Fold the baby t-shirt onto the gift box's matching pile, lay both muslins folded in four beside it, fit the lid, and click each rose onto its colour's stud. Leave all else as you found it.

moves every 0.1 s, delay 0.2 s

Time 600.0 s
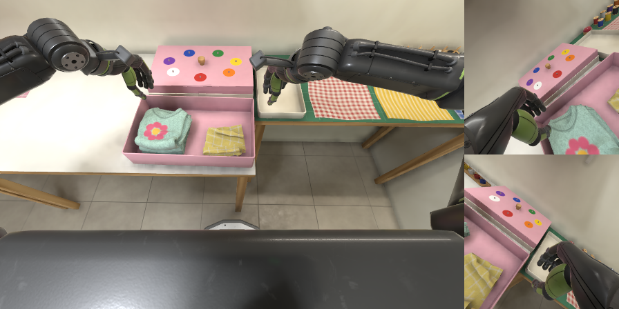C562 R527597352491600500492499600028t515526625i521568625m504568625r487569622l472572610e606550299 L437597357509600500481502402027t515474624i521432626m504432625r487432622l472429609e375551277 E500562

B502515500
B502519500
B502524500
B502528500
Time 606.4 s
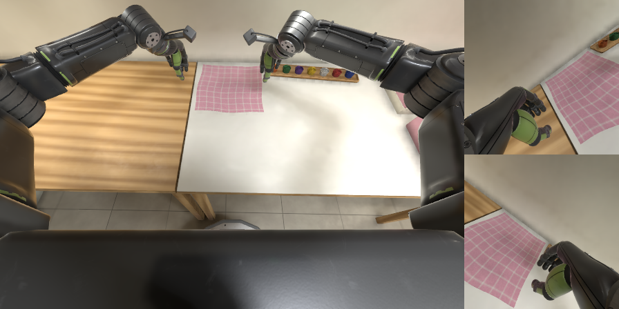C562 R528607388493600499498500600028t515525625i521568625m504568625r487569622l472571610e588554310 L460607390507600499493499400027t515474624i521432626m504432625r487432622l472429609e404556306 E500562

R500516517500501500500 L510516518501499500500
R500517515500502500500 L508517516501498500500
R500517515500502499500 L508517515501498501500
R500517513 L507518513
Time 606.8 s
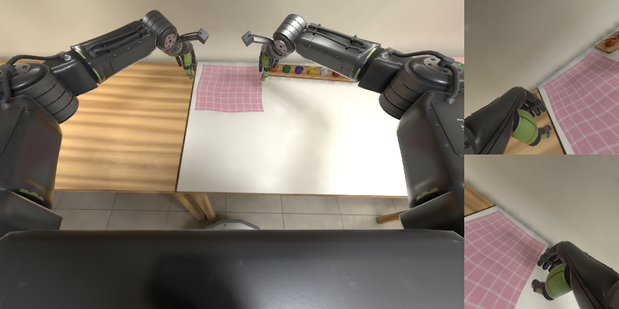C562 R528614397493600499499501600028t515525625i521568625m504568625r487569622l472571610e580558312 L465614399506600499495500400027t515474624i521432626m504432625r487432622l472429609e415559311 E500562

R500517512 L506517512501499501500
R501515509501501499500 L504515510501498500500
R501512507 L504513508
R500509505 L502509505500499501500
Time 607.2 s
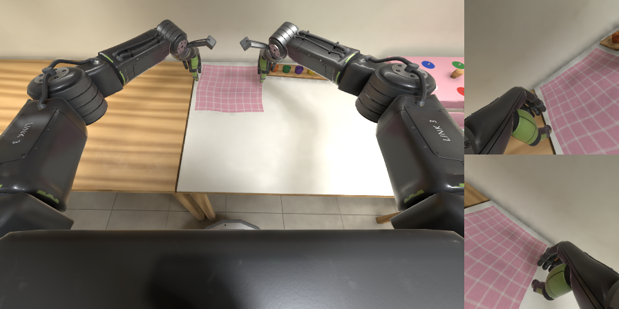C562 R528621402494600499501502600028t515525625i521568625m504568625r487569622l472571610e572562314 L467621404505600500496500400027t515474624i521432626m504432625r487432622l472429609e426563314 E500562

R499506503 L502505503
R500502500 L501502500
hold
L500499498
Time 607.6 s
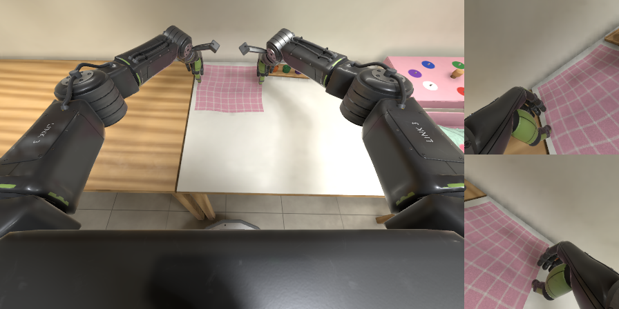C562 R528627406495600499501501600028t515525625i521568625m504568625r487569622l472571610e566565315 L469627408505600499498500400027t515474624i521432626m504432625r487432622l472429609e434565315 E500562

hold
hold
hold
hold
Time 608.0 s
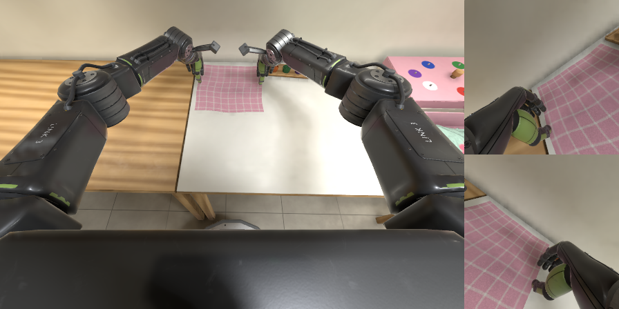C562 R528627406495600499501501600028t515525625i521568625m504568625r487569622l472571610e566565315 L469628409505600500498500400027t515474624i521432626m504432625r487432622l472429609e435565315 E500562

L499498498
R499498498
L499498497
hold
L499498498
hold
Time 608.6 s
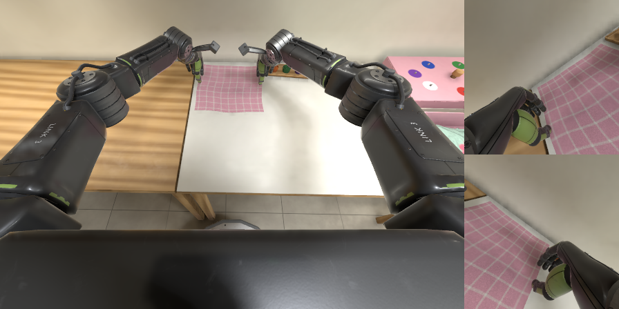C562 R528627406495600499501501600028t515525625i521568625m504568625r487569622l472571610e566565315 L469627408505600500498500400027t515474624i521432626m504432625r487432622l472429609e434565315 E500562

R499500498e491498500 L500500498e506498500
R499503498499500500500 L501503498
R499506498 L501506498
R500510497 L500509497500500499500
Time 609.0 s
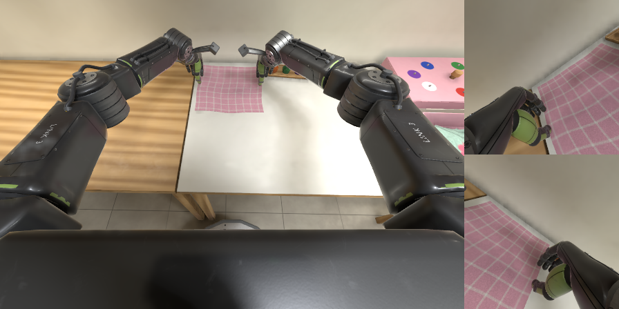C562 R528629406495600499501501600028t515525625i521568625m504568625r487569622l472571610e566566315 L468629409505600500498500400027t515474624i521432626m504432625r487432622l472429609e434567315 E500562

R499508498 L500507498
R499507498 L500507498
R499507498 L501507497
R500506498 L501506497
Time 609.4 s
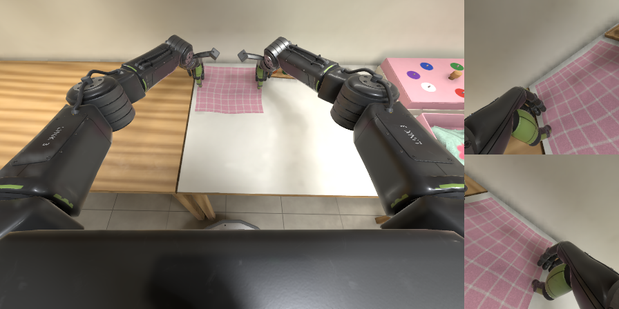C562 R528633406495600498501502600028t515525625i521568625m504568625r487569622l472571610e563567314 L469633409506600500498500400027t515474624i521432626m504432625r487432622l472429609e436568314 E500562

R499504497 L500504498
L500501498
R500499498
hold
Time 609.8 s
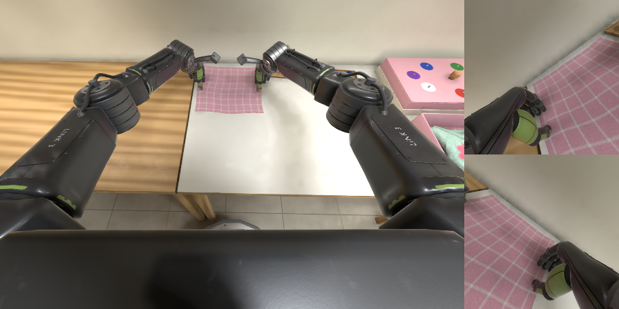C562 R527636406495600498501502600028t515525625i521568625m504568625r487569622l472571610e561569314 L469636408506600500498500400027t515474624i521432626m504432625r487432622l472429609e438570314 E500562

hold
hold
hold
L499498497
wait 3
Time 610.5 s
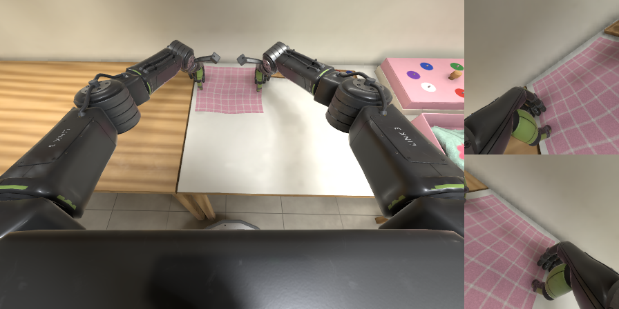C562 R527636406495600498501502600028t515525625i521568625m504568625r487569622l472571610e561569314 L469636408506600500498500400027t515474624i521432626m504432625r487432622l472429609e438570314 E500562

hold
R500500498 L500500497
R500502498 L501501497
R500502498 L500502498
R500503497 L500503498
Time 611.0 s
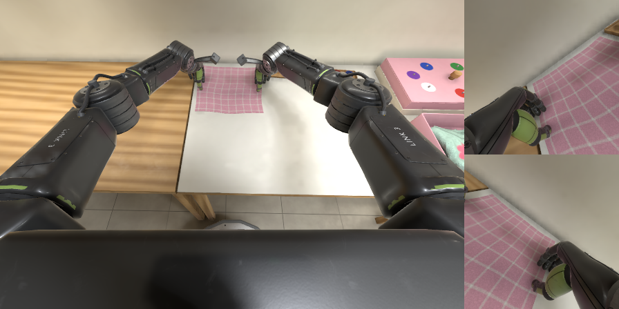C562 R527637406495600498501502600028t515525625i521568625m504568625r487569622l472571610e561569314 L469637408506600500498500400027t515474624i521432626m504432625r487432622l472429609e438570314 E500562

L500504498m500499501
hold
R500504498
Rt500499500m500501501 L500504497m500498501
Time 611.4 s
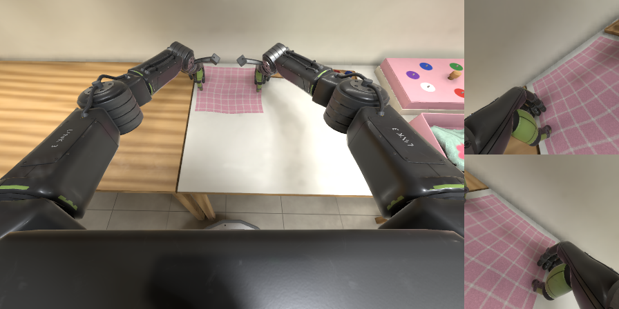C562 R527637406495600499501501600027t515526624i521568625m504568625r487569622l472571610e560570315 L469637409506600500498500400027t515475624i521432625m504433625r487432622l472429609e440571315 E500562

hold
hold
Lm500497501
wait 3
Rt500499500m499502502
Rt500505500i500496500m500496501r500494500l500495500 Lt500495500i500505500m500503501r500505500l500505500
Lm500504501
Ri500496500m500495500r500494500l500495500 Lt500495500i500506500m500504500r500505500l501505500
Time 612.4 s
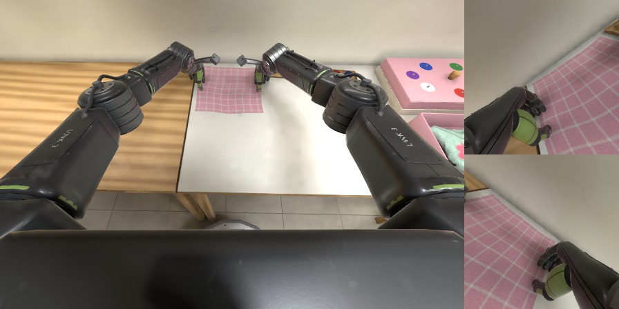C562 R527637407495600499501501600028t515525624i521568625m504568625r487569622l472571610e560570315 L469637409506600500498500400027t515475624i521432626m504432625r487432622l472429609e440571315 E500562

Rt500504500i500496500m500496500r500494500l500494500 Lt500496500i500506500m500504500r500505500l501505500
Rt500504500i500496500m500496500r500494500l500494500 Lt500496500i500506500m500504501r500505500
Rt500504500i500496500m500496500r500494500l500494500 Lt500496500i500506500m500504501r500506500l500504500
Rt500505500i500496500m500496501r500494500l500494500 L500504497t500495500i500506500m500504500r500506500l500504500
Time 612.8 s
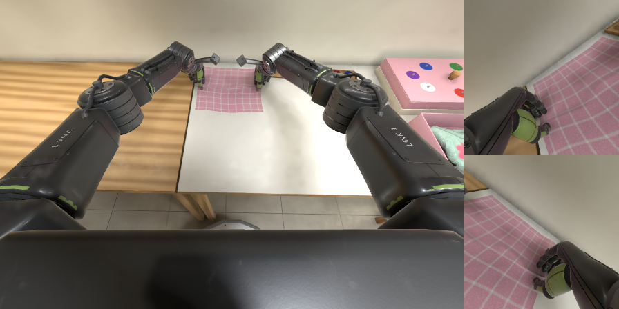C562 R527637406495600499501501600017t515530624i521563625m504561625r487561622l472565610e560570315 L469637409506600500498500400017t515470624i521438626m504437625r487438622l473436609e440571315 E500562

Rt500505500i500496500m500496501r500494500l500494500 Lt500495500i500507500m500505500r500506500l500504500
Rt500505500i500496500m500496501r500494499l500494499 Lt500495500i500507499m500504500r500506500l500504500
Rt500505500i500496500m500496500r500494499l500493499 Lt500495500i500508498m500504500r500506500l500504500
Rt500505500i500496500m500496500r500495500l500494500 Lt500495500m500504501r500506500l500504500
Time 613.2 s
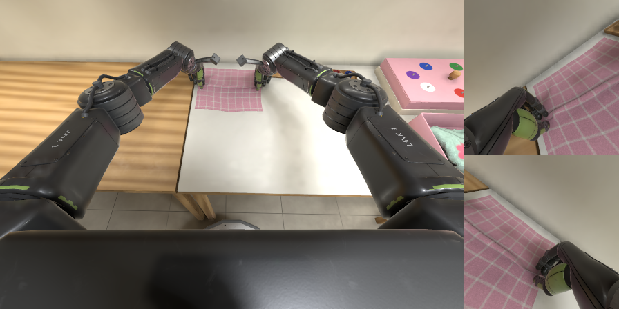C562 R527637406494600498501502600007t515535624i521558625m504555625r487553622l472557610e560570315 L469637409506600500498501400005t515464625i521445626m504444625r487445622l473441609e440571315 E500562

Rt500505500i500495500m500496500 Lt500494500m500504500l500504500
Rt500506500i500495500m500496500 Lt500493499m500505500l500505500
Rt500502499i500494499m500495500 Lt500492499m500505500l500505500
Ri500493498 L499504498t501492497m500501499
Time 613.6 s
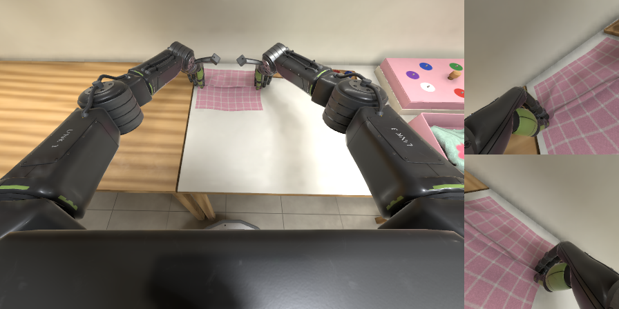C562 R527637407494600499501502600000t515538625i521554626m504551625r487547622l472549610e560570315 L469637409506600500498500400000t515461625i521451625m504449625r487453622l472446609e440571315 E500562

Rt500512497i499494498m500498499 Lt501485495i499507497m500502498
R501504497t501520494i499492497m500497498 Lt502479492i499510496m500504497
Rt501525491i498490495m501496497 Lt502480492i499510496
hold
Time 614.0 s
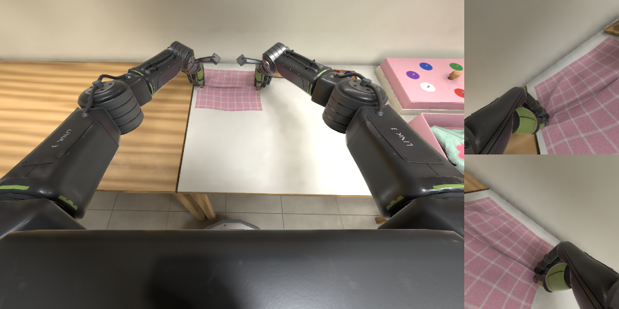C562 R527637407494600499501501600000t515536626i522552626m504548626r487547622l472549609e560570315 L469637409506600500498500400000t515459625i521451625m504450625r487453622l472451609e440570315 E500562

Ri499489496
hold
Li497510496
hold
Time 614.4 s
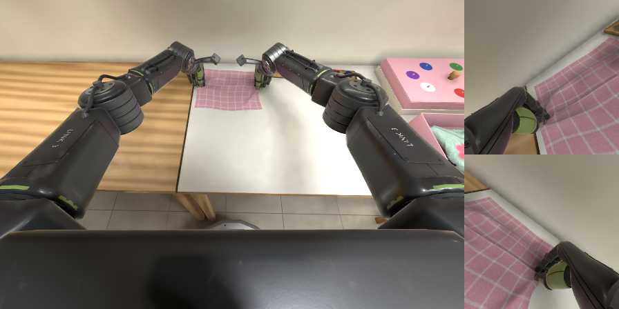C562 R527637406494600498501502600000t515541625i521553626m504549625r487547622l472549609e560570315 L469637409506600500498500400000t513454624i523451625m504450625r487453622l472451609e440570315 E500562

hold
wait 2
R502501498 L499500497
R502498498 L499497497
R502493498 L499492498
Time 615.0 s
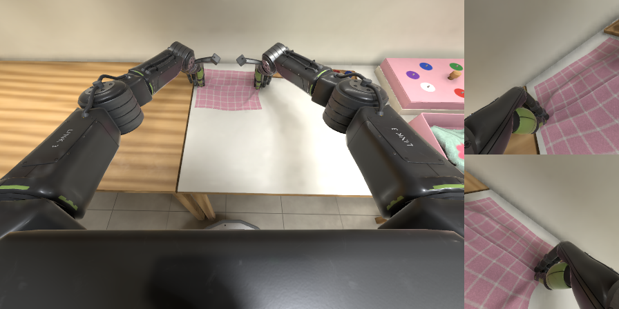C562 R527637406494600498501502600000t515541625i522552626m505549625r487547622l472549609e560570315 L469637409506600500498500400000t512454623i521451625m503450625r487453622l472451609e440571315 E500562

R502489498 L500487498
R501485498500501500500 L500484497
R500485497 L500485497
R500486498 L500485498
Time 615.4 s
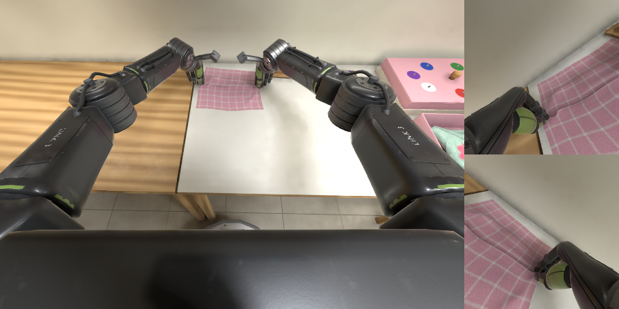C562 R527634406495600498502502600000t515541625i522552626m505549625r487547622l472549609e562568314 L469634408506600500498500400000t512454623i521451625m503450625r487453622l472451609e437569314 E500562

R501486498 L500485498
R500486498 L500486497t503500500i499500500m501501500r500496500l500496500
R500487498500500499500 L500487498
R500488499 L500488498t503497499i500502499m501502499
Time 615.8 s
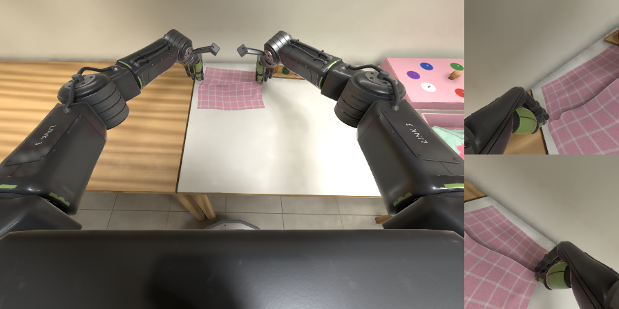C562 R527628406495600498502502600000t515541625i522552626m505549625r487547622l472549609e565566315 L469628408506600500498500400000t512454623i521451625m503450625r487453622l472451609e434567314 E500562

R501491499 L500491498t502498499i501501499m500501499
R501495498 L501495498t502500500i501500500
L501497498t502499499i500501499
Lt501498499
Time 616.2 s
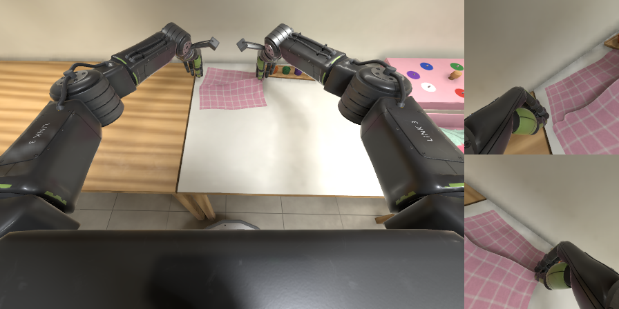C562 R527624406496600498502502600000t515541625i522552626m505549625r487547622l472549609e566564315 L469624408506600500498500400000t513455624i522449625m504449626r487449622l472447609e432565315 E500562

Lt501498499
L500499498i500501500
L502500498500500501500t501501500i500499501m500498500r500498500l500498500
L504501497t501507500i500495500m499495500r500495500l500495500
L506501497500500502500t501515501i501486502m499486502r500489500l500490500
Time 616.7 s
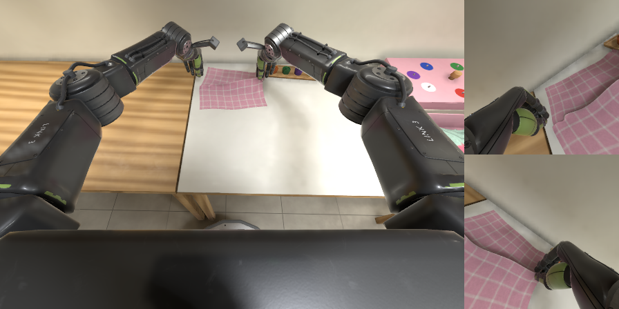C562 R527624406495600498502502600000t515541625i522552626m505549625r487547622l472549609e566564315 L469624408506600500498500400000t513455623i522449625m504449625r487449622l472447609e432565315 E500562

L506502497t500509501i501493500m500494500r500494500l500494500
L505503498501500502500t500512501i500489500m501490500r501491499l500492500
L504504498i499494499r500493500l500492500
L504505497r500494500
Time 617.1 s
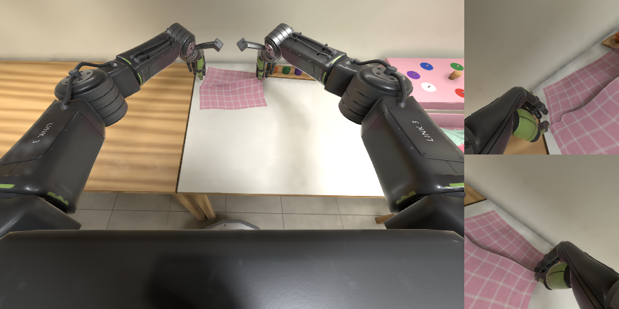C562 R527624406495600498502502600000t515541625i522552626m505549625r487547622l472549609e566564315 L471625408503600500498500400013t514467624i523439627m503439626r487441622l472439609e434565315 E500562

L503505497t501502500
L502505498t501500500i499500500
L502505498t501499500m500501499
L501505498
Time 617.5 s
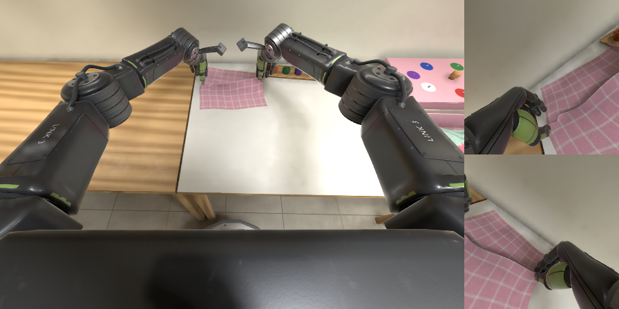C562 R527624406495600498502502600000t515541625i522552626m505549625r487547622l472549609e566564315 L473628407502600500498500400026t514474624i522433626m504433626r487434622l472431609e436566315 E500562

L501503498
L500501498
hold
L500499498
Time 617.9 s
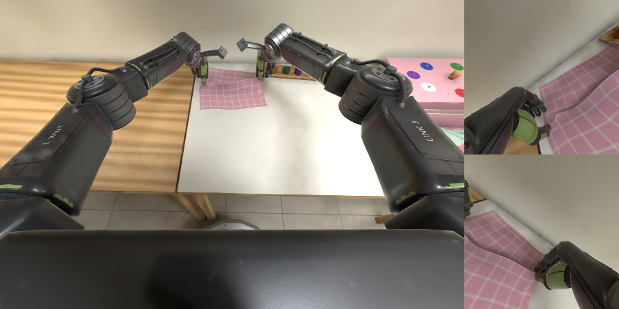C562 R527624406495600498502502600000t515541625i522552626m505549625r487547622l472549609e566564315 L473630407502600500498500400024t515473624i521433626m504434625r487433622l472431609e437567315 E500562

hold
hold
L500501498
L500503498
L500505497
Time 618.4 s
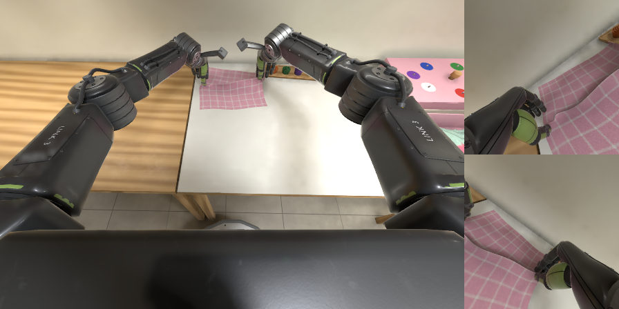C562 R527624406495600498502502600000t515541625i522552626m505549625r487547622l472549609e566564315 L473631407502600500498500400024t515473624i521433626m504434625r487433622l472431609e437568315 E500562

L500506498500499500500
L499506498
L500505498
L500505498
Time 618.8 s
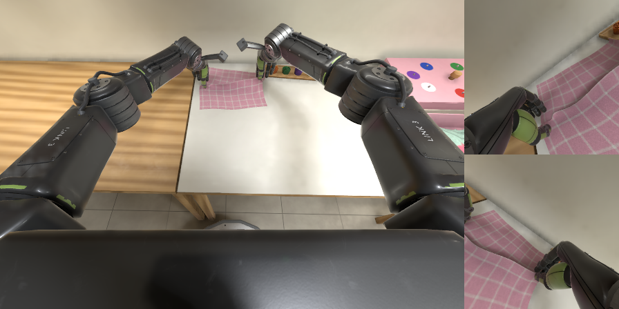C562 R527624406495600498502502600000t515541625i522552626m505549625r487547622l472549609e566564315 L473634407502600500499500400024t515473624i521433626m504434625r487433622l472431609e439569314 E500562

L500504497
L500502497
hold
hold
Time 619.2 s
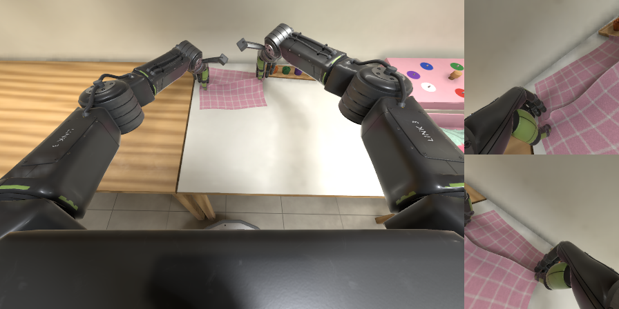C562 R527624406495600498502502600000t515541625i522552626m505549625r487547622l472549609e566564315 L473636407502600500499500400024t515473624i521433626m504434625r487433622l472431609e440570314 E500562

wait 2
L500500498
L500501498
L500502498
L500502497i500501499
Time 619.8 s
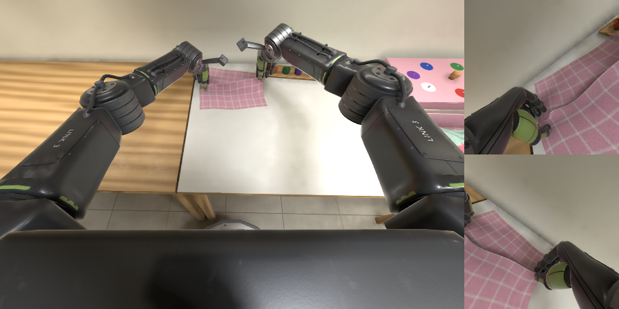C562 R527624406495600498502502600000t515541625i522552626m505550625r487547622l472549609e566564315 L473637407502600500499500400024t515473624i521433626m504434625r487433622l472431609e441570314 E500562

hold
L499502497
hold
hold
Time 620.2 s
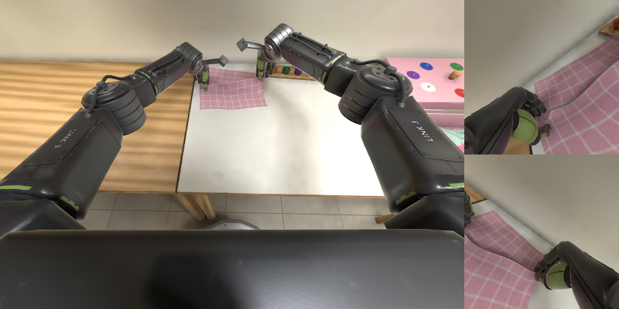C562 R527624406495600498502502600000t515541625i522552626m505550625r487547622l472549609e566564315 L473637408502600500499500400023t515472624i521434625m504434625r487433622l472431609e441571314 E500562

Lm500499501
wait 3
Lt500501500
Lt500496500i500503500m500504500r500505500l500505500
hold
Lt500495500i500503500m500504500r500505500l500505500
Lt500495500i500503501m500504501r500505500l500505500
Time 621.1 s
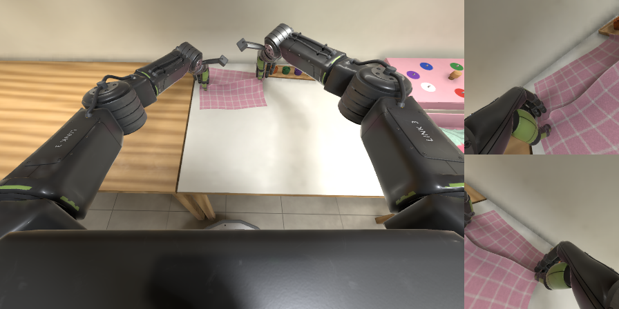C562 R527624406495600498502502600000t515541625i522552626m505549625r487547622l472549609e565564315 L473637408502600500499500400021t515472624i521436625m504436625r487436622l472434609e441571314 E500562

Lt500495500i500503501m500504501r500505500l500505500
Lt500494500i500505500m500505500r500505500l501505500
Lt500495500i500506500m500505500r500505500l501505500
Lt500494500i500506500m500505500r500505500l500505500
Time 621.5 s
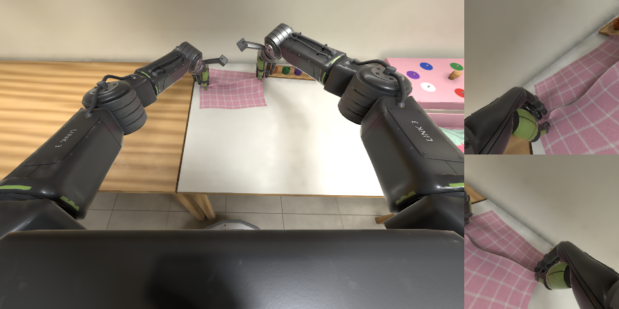C562 R527624406495600498502502600000t515541625i522552626m505550625r487547622l472549609e565564315 L473637408502600500499500400011t515467625i521440626m504442625r487442622l472440609e442571314 E500562

Lt500494500i500506500m500505500r500506500l500505500
Lt500493499i500507499m500505500r500506500l500505500
Lt500492499i500507499m500505500r500505500l500505500
Lt500491499i500506498m500505500l500504500
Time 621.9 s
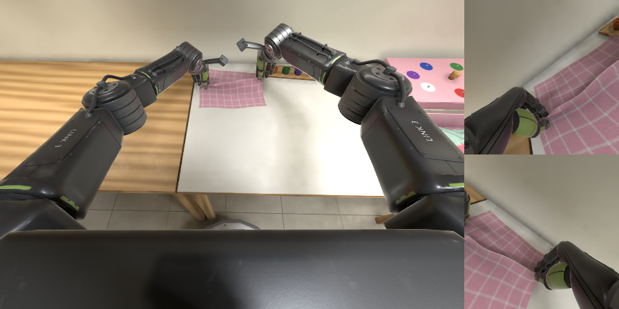C562 R527624406495600498502502600000t515541625i522552626m505550625r487547622l472549609e565564315 L473637408503600500499500400000t515463625i521446626m504448625r487449622l472446609e441571314 E500562

Lt500491497i499504498m500502499
Lt501484494i499508497m500504498
L499502497t502477491i498512496m501505497
hold
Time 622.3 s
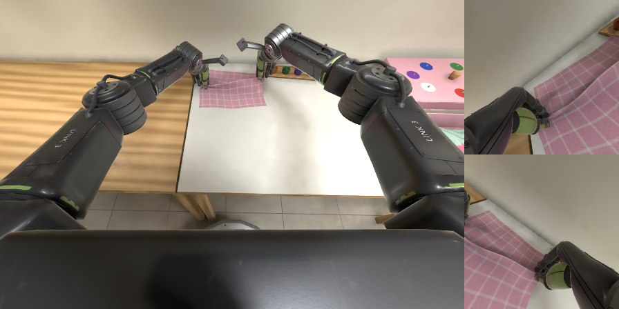C562 R527624406495600498502502600000t515541625i522552626m505550625r487547622l472549609e565564315 L473637408502600500499500400000t515462626i521448626m504450626r487453622l472451609e441571314 E500562

Li499512495
L499502497t502478492
hold
hold
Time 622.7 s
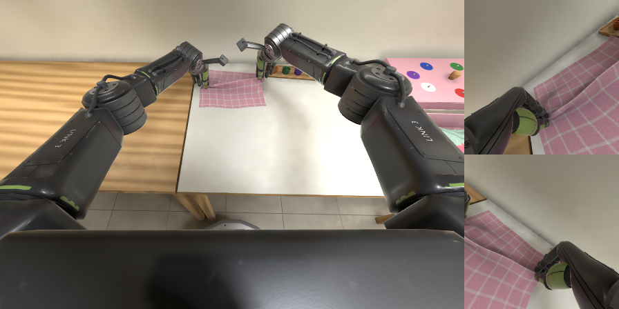C562 R527624406495600498502502600000t515541625i522552626m505549625r487547622l472549609e565564315 L473637408502600500499500400000t515461625i521448626m505451625r487453622l472451609e441571314 E500562

hold
R500498499 L499499497
L498496497
R499498499 L498491498
R499497498 L497487498m500506497
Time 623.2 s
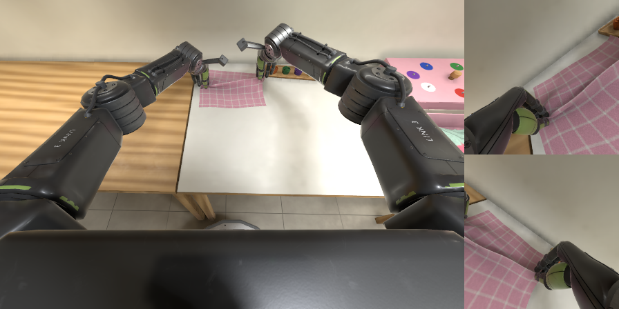C562 R527624406495600498502502600000t515541625i522552626m505549625r487547622l472549609e565564315 L473637407502600500499500400000t516460625i522448626m505450626r487453622l472451609e441571314 E500562

L498485498
R500497498 L498485497
R499497499 L498485498499501500500
R499497499500500501500 L498486498
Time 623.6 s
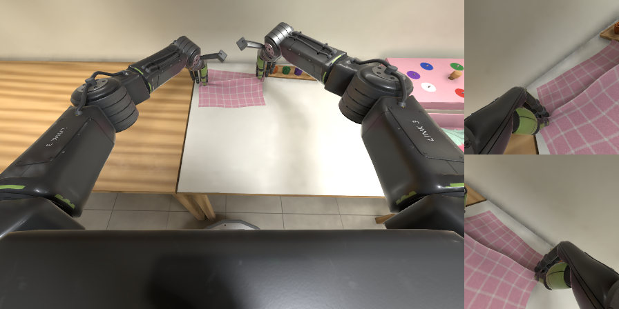C562 R527624406495600498502502600000t515541625i522552626m505549625r487547622l472549609e566563315 L473632407502600500499500400000t516459625i522447626m504451626r487453622l472451609e438569314 E500562

L498486498
R500498498 L498486498
R499497498501499500500 L498488498
L499491498
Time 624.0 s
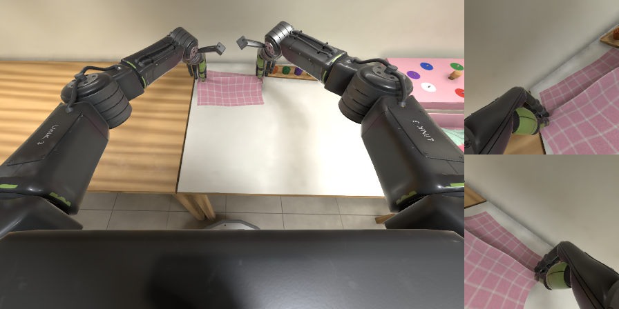C562 R527623406495600498502502600000t515541625i522552626m505550625r487547622l472549609e566563315 L472627407502600499498499400000t516459625i522447626m504451626r487453622l472451609e435567315 E500562

L499494498
L500497499
hold
L500499498
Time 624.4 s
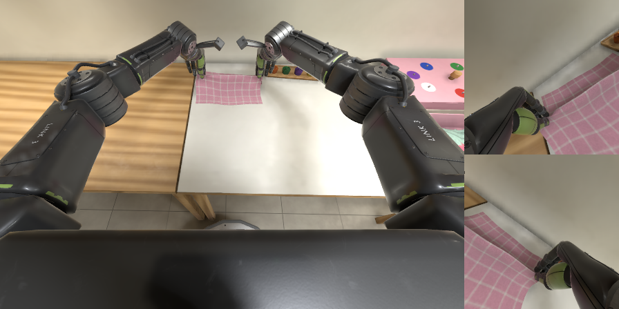C562 R527623406495600499501501600000t515541625i522552626m505550625r487547622l472549609e566563315 L471624407502600499498499400000t516459625i522447626m504451626r487453622l472451609e433565315 E500562

hold
hold
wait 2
R500496498 L500496498
R500493498 L500492498
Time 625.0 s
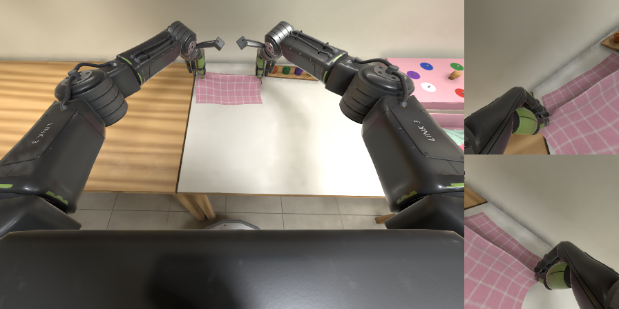C562 R527623406495600499501501600000t515541625i522552626m505550625r487547622l472549609e566563315 L471624407502600499498499400000t516459625i522447626m504451626r487453622l472451609e434565315 E500562

R501489498 L500488498501500499500
R501486498 L500485498
R500482498 L500481498
R500480497 L501479498
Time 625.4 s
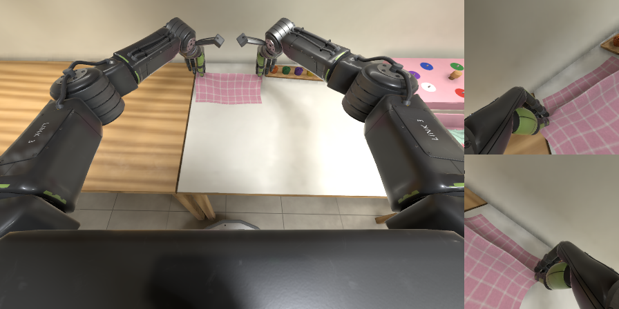C562 R527620406495600499501501600000t515541625i522552626m505550625r487547622l472549609e567562315 L471621407503600500498500400000t516459625i522447626m504451626r487453622l472451609e432564315 E500562

R500480496 L500479498500500499500
R500480496 L500479497
R500481496e502487502 L500479496501500500500
R500482495501501500500e504489501 L501481495502500500500e493490500
